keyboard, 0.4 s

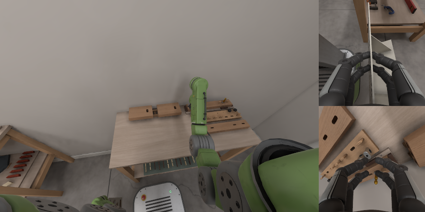R 266 595 500, 23 96 16, -86 12 51, 15, tips 19 -15 147, 18 16 147, -18 16 147, -18 -15 147. L -329 1032 -203, 9 71 -70, -99 2 -11, 0, tips 18 3 145, 18 -9 145, -18 -9 145, -18 4 145. Base. Camera 1554, 0 75 66, 100 0 0

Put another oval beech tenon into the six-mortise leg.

R> d15 f5 s39 i12 e34 l12
